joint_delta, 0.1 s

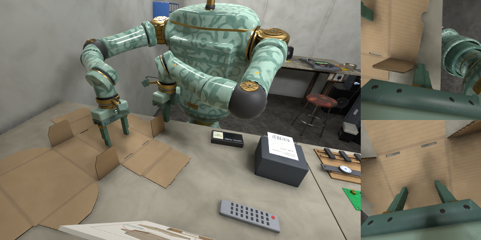R joints 86 28 -85 94 109 -98 2, 517 -88 16, -1 12 -99, 100 5 0, 69. L joints 86 11 -89 118 114 -116 58, 342 -10 41, 0 0 -100, -100 -5 0, 0. Torso joints 240. Base. Camera 818 360 414, -72 -46 -53, -57 82 6

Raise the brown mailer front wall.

R493499499496491505496500 L502503506488503500484500 B500500500
